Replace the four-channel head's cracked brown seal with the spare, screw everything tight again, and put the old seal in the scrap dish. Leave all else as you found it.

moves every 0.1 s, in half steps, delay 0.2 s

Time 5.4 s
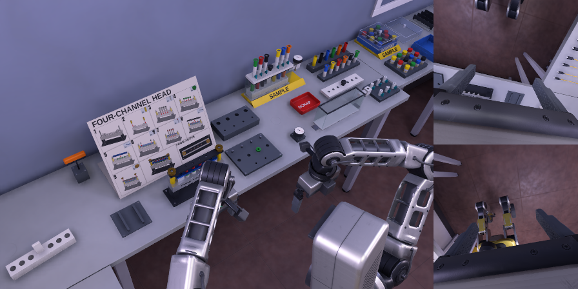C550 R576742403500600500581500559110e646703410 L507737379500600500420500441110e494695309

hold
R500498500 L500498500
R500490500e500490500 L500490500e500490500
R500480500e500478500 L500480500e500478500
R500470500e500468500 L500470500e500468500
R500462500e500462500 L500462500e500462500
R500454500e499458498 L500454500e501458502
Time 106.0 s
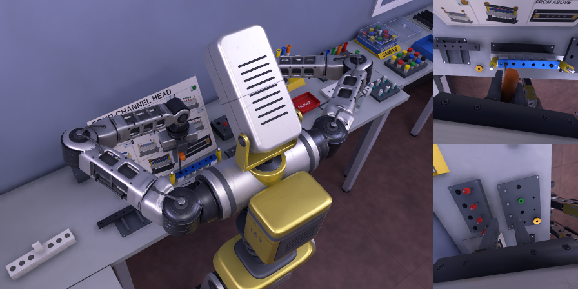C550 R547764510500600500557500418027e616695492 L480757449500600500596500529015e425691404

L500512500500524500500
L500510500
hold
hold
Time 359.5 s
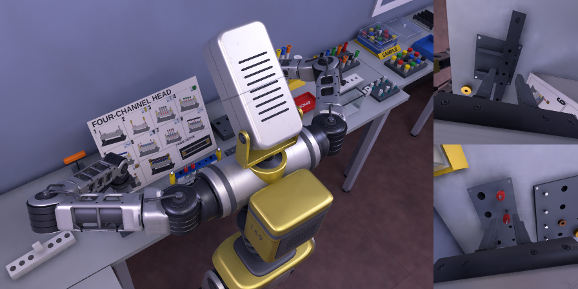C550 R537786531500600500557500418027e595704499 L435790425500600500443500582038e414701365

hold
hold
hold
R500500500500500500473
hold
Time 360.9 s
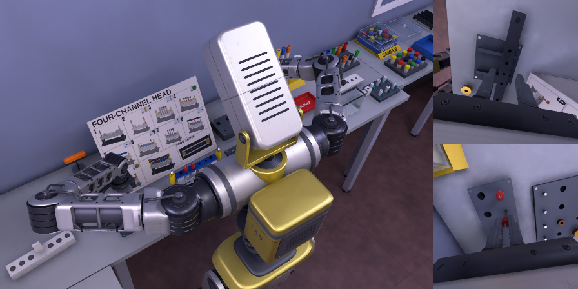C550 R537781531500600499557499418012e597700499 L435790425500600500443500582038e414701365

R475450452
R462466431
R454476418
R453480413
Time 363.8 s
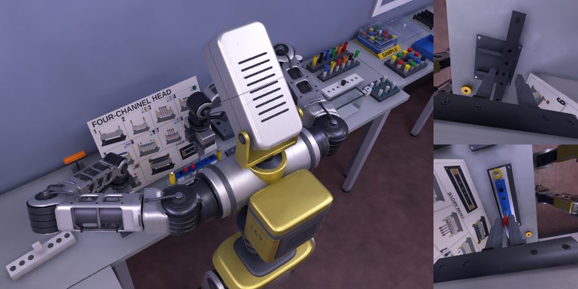C550 R495761459500600500557500418012e556690495 L435790425500600500443500582038e414701365

R500500500
hold
R500502500
R500512500
R500524500
R500538500
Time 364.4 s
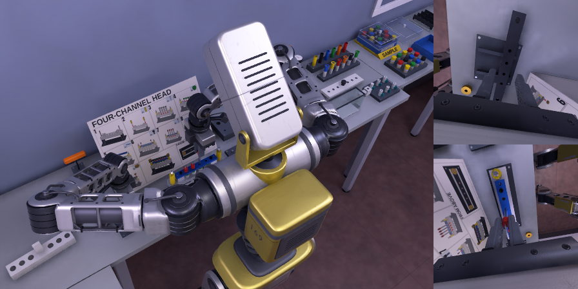C550 R495762459500600500557500418012e556691495 L435790425500600500443500582038e414701365

R502552501
R502556501
R502554501
R502546501
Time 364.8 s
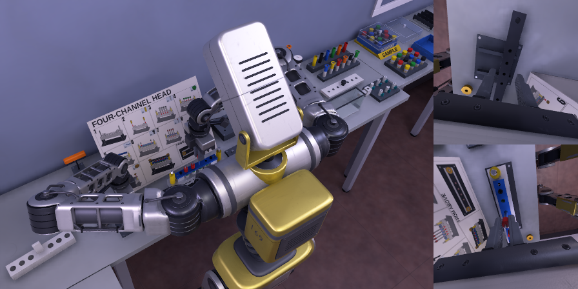C550 R495768459499600500557500418012e555694495 L435790425500600500443500582038e414701365

R501536503
R501524503
hold
hold
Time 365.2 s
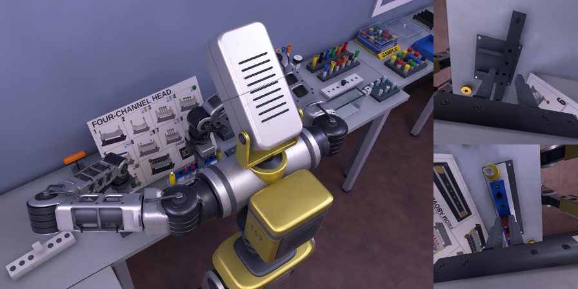C550 R495775459500600500557500418012e554699495 L435790425500600500443500582038e414701365

R502516501501500498515
hold
hold
hold
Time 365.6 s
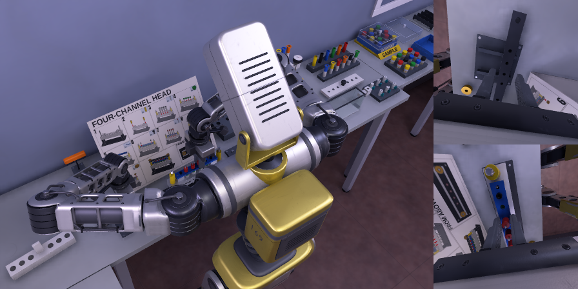C550 R496777459500600500557500418027e554699495 L435790425500600500443500582038e414702365

R500496500
R499488502
R499476502
R500454500
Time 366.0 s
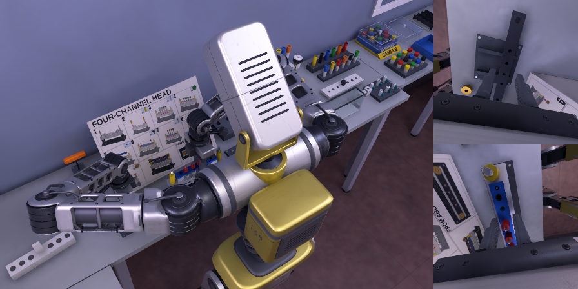C550 R496777459500600500557500418027e554700495 L435790425500600500443500582038e414701365

R502438501
R507440512
R515452524e532466510
R528476545e546480514
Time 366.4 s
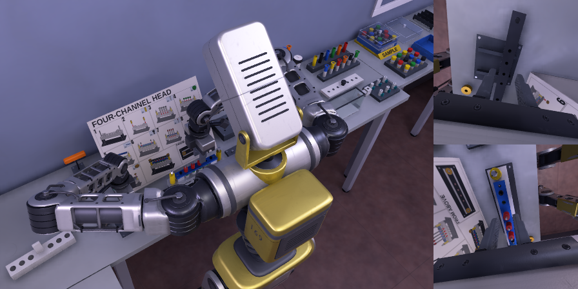C550 R496766460500600500557500418027e555694495 L435790425500600500443500582038e414701365

R540496563e564496519
R550510577e573502518
R552514583
R553512586
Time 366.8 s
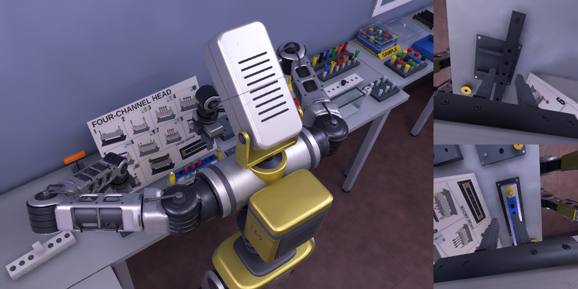C550 R503762471500600500557500418027e565690498 L435790425500600500443500582038e414701365

R553514586
R553514586
R553514586500500500500
R554514585
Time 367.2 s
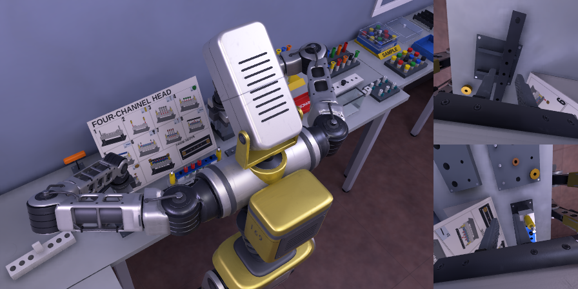C550 R517765492500600500557500418027e586692500 L435790425500600500443500582038e414701365

R554514585
R553514586e543504493
R553514586e533502494
R553512586
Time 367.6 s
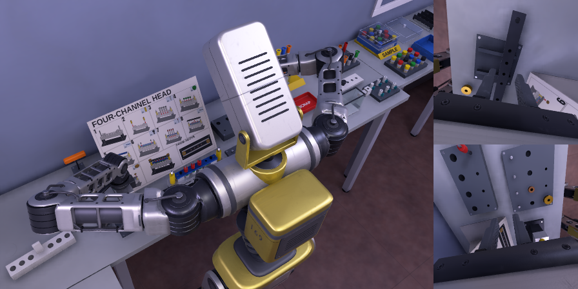C550 R527768508500600500557500418027e595694499 L435790425500600500443500582038e414701365

R553512586
R551514582
R546520575
R534534554
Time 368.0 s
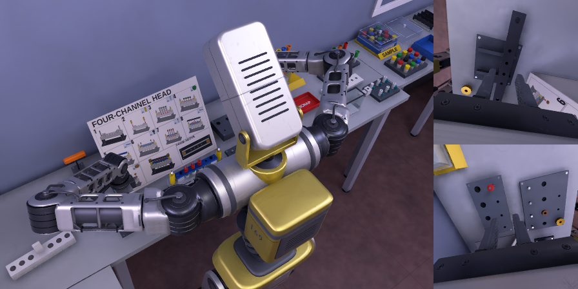C550 R540771527500600500557500418027e602696497 L435790425500600500443500582038e414701365

R521548533
R510554517
R502552504
R500542500
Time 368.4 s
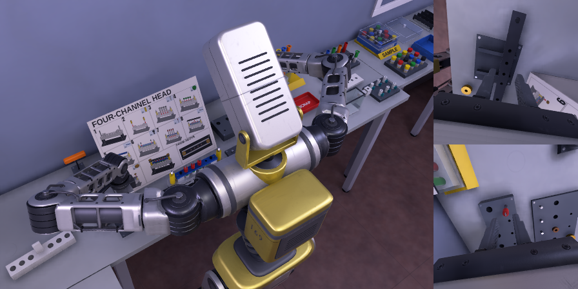C550 R547781538500600500557500418027e601701498 L435790425500600500443500582038e414701365

R500528500
R500514500
R498504499
hold
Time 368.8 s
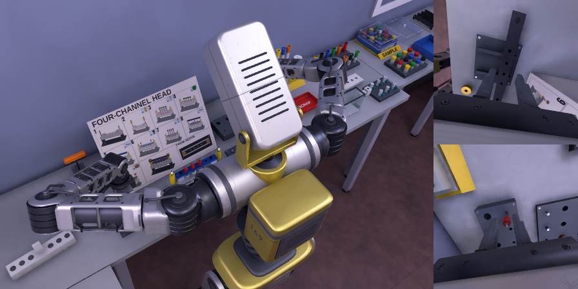C550 R547788538500600500557500418027e600704498 L435790425500600500443500582038e414701365

hold
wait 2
R500500500500500500473
hold
hold
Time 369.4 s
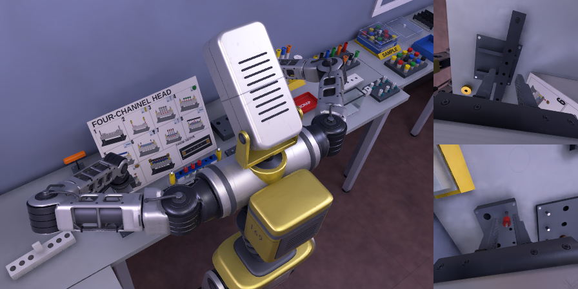C550 R547788538500600500557500418027e599704498 L435790425500600500443500582038e414701365

hold
R501494503
R501482503
R499464502
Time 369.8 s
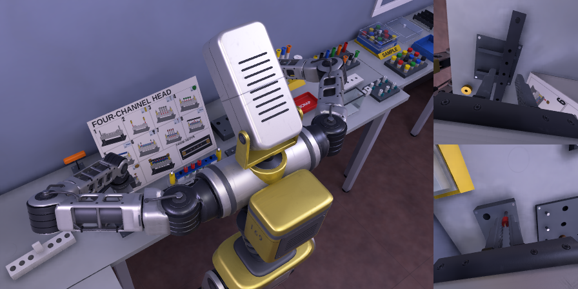C550 R547788537500600500557500418012e599704498 L435790425500600500443500582038e414701365

R499444502e513472499
R494432494e516462498
R489430481
R477442458
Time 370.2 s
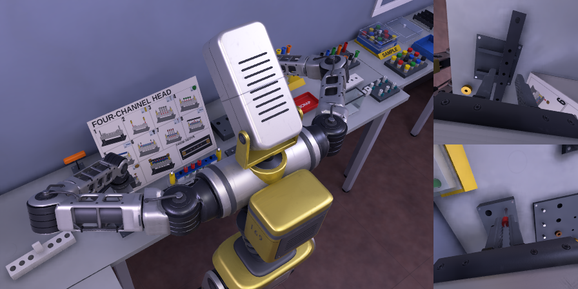C550 R547778538500600500557500418012e602698497 L435790425500600500443500582038e414702365

R463460437
R453474420
R448480412
R448482409
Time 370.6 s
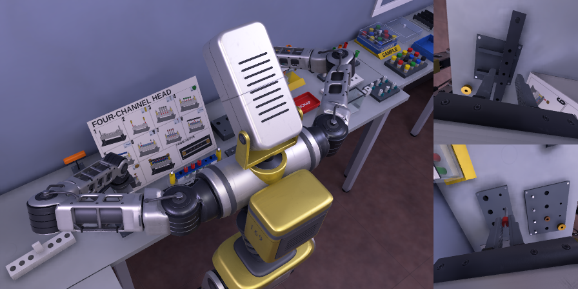C550 R540767527500600501557500418012e603694497 L435790425500600500443500582038e414701365

R448482409
R448482409
R448482409e457484507
R447482411e445482506
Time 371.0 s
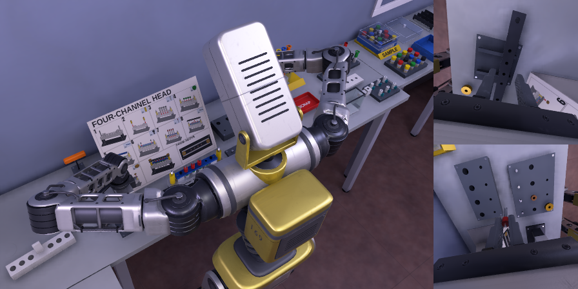C550 R528763507500600501557500418012e597692499 L435790425500600500443500582038e414701365

R447482411e439486505
R448484409e436490502
R448484409e429486498
R448482412
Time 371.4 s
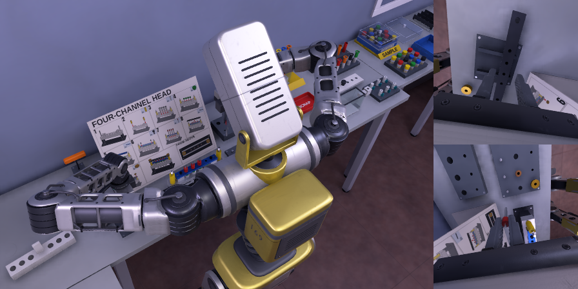C550 R516759487500600501557500418012e583688500 L435790425500600500443500582038e414701365

R450482416
R459488429
R470498448 L500500500
R482510469
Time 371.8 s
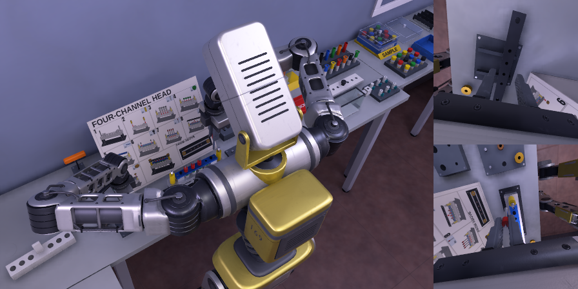C550 R506756471500600500557500418012e570686499 L435790425500600500443500582038e414701365

R492520487
R497518498
R500508500
hold
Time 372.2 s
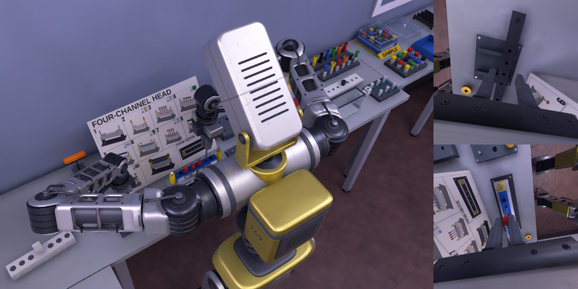C550 R501757463500600500557500418012e563687497 L435790425500600500443500582038e414701365

R500500500
hold
R500504500
R500510500
R499514502
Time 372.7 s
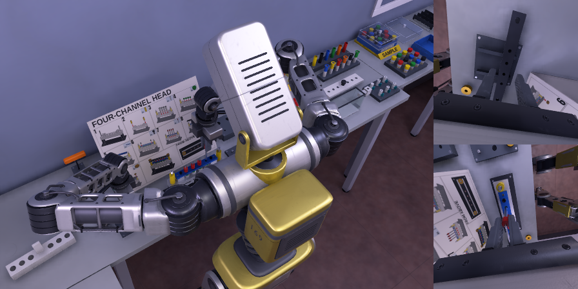C550 R501758463500600500557500418012e562688497 L435790425500600500443500582038e414701365

R499514502
R500510500
hold
hold
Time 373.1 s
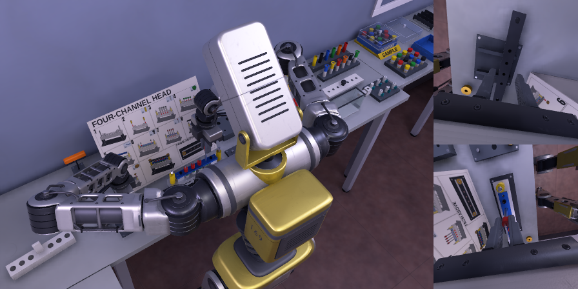C550 R501761463500600500557500418012e562689497 L435790425500600500443500582038e414701365

hold
R500512500 L500510500
R500526500 L501522498
R500538500 L501538498
R502550501 L500548500
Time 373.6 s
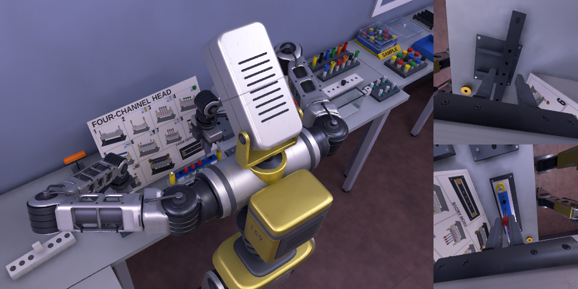C550 R501763463500600500557500418012e562691497 L435792425500600500443500582038e414702365

R502558501 L500542500
R502558501 L500528500
R502548501e491522499 L500514500
R502534501e494512498
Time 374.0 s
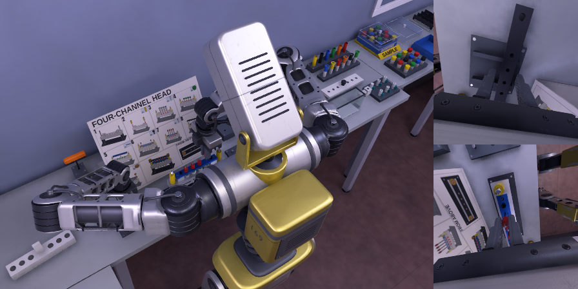C550 R501770463500600500557500418012e561694497 L435800424500600500443500582038e414706368

R502524501
hold
hold
hold
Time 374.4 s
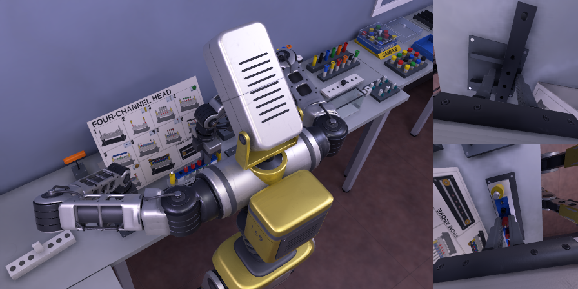C550 R501775463500600500557500418012e560697497 L436801424500600500443500582038e414707368

R502516501500500500524 L499500502500500500462
hold
hold
hold
R497492501 L500494500
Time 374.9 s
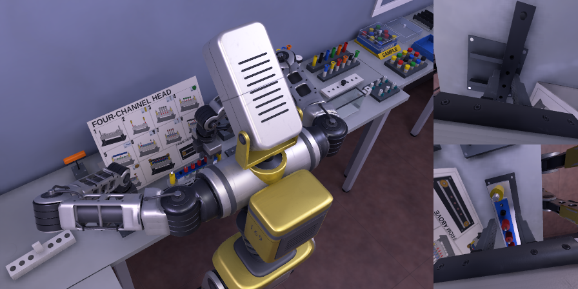C550 R501778463500600500557500418036e560698497 L435801425500600500443500582023e414707368

R499482502 L500484500
R500466500 L500468500
R501446498 L500448500
R503440502500498500500 L500432500
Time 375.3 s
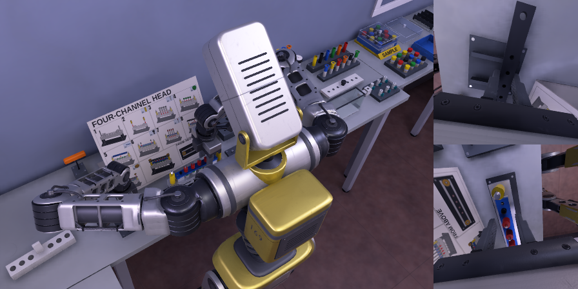C550 R501775463500600500557500418036e560697497 L435799425500600500443500582023e414706368

R508450503498492499500 L500424500
R520470506498476499500 L500422500e499466480
R538492511500456500500 L502424501
R557506519502434501503 L509426504
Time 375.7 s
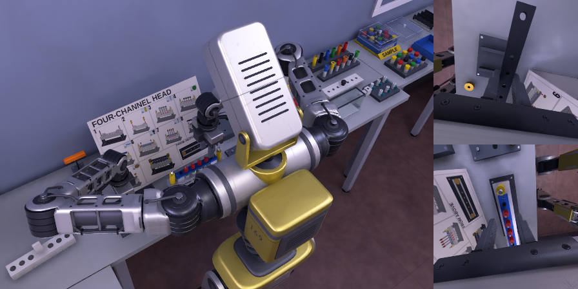C550 R503763463500600500564500423036e564690498 L435781425500600500443500582023e414699361

R573514525500416500500 L519426511
R582516529501406498500e584498508 L538438523
R585516528501402498500e592496504 L559458537
R583520527500402500504e590506495 L574478545
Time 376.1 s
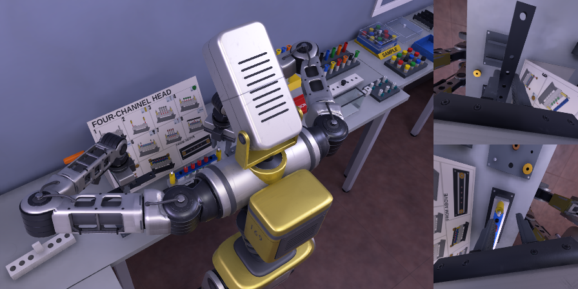C550 R516765468500600500593500464039e575691500 L438767426500600500443500582023e414695360

R581530526500404500500e590510491 L585492550
R569546523501418498500 L588498552
R551568517501438498500 L588500555
R532580510498460499500 L587502554e529498599
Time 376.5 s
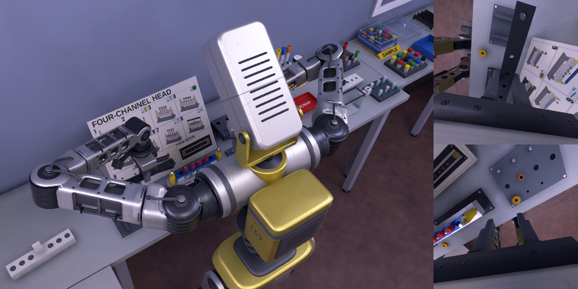C550 R534770473499600500594501535043e596691499 L456763436500600500443500582023e415692376

R514578505500482500500 L587502554e539496599
R503564502 L588500552
R500542500 L586500551
R500522500 L576502544
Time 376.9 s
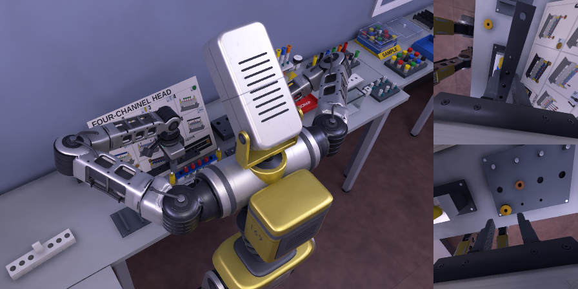C550 R540788475500600500582500557043e600700498 L478763449500600500443500582023e425691403

R498508499500500500500 L560504536
L539508524
R500498500 L521514512
L508514503
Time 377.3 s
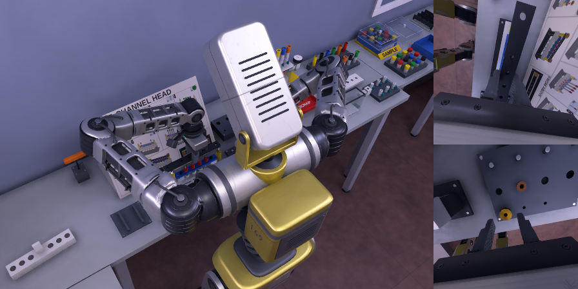C550 R540791475500600500582500557043e599702498 L491764456500600500443500582023e433693415

L502508501
L499502502
hold
hold
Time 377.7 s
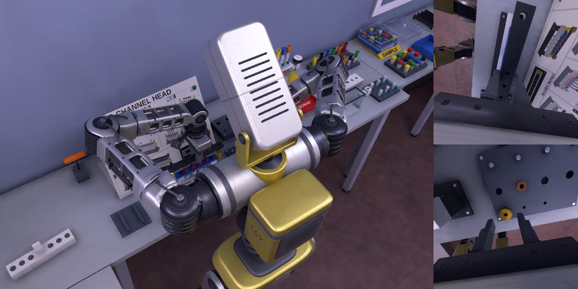C550 R540791475500600500582500557043e599702498 L493766457500600500443500582023e435694417

hold
hold
L501498498
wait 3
L498506499
L498514499
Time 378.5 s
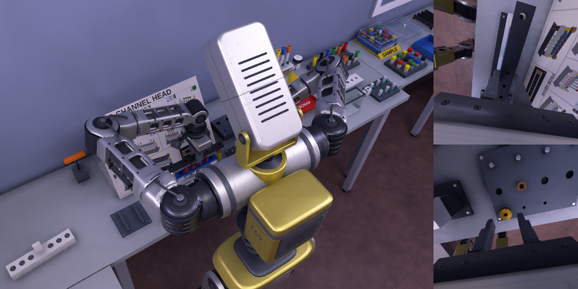C550 R540791475500600500582500557043e599702498 L493766457500600500443500582023e435694417

L500516500
L500514500e506502506
hold
hold
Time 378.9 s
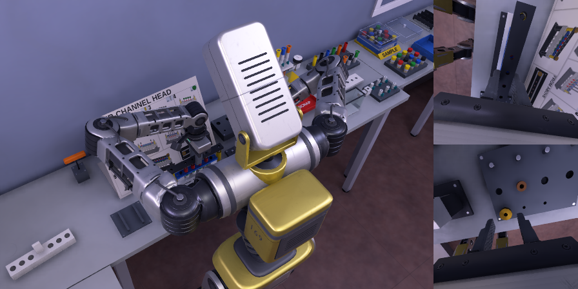C550 R540791475500600500582500557043e599702498 L492768457500600500443500582023e435696417

hold
hold
L500506500
L500514500
L500518500
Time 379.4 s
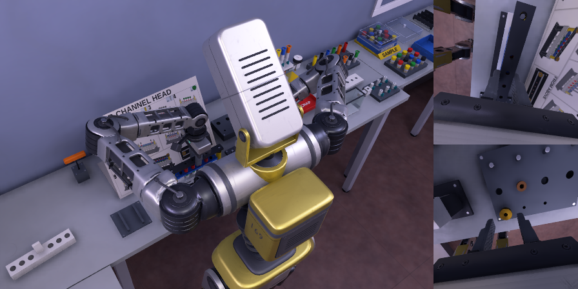C550 R540791475500600500582500557043e599701498 L492769457500600500443500582023e435695418

L501518498
hold
hold
L501512498
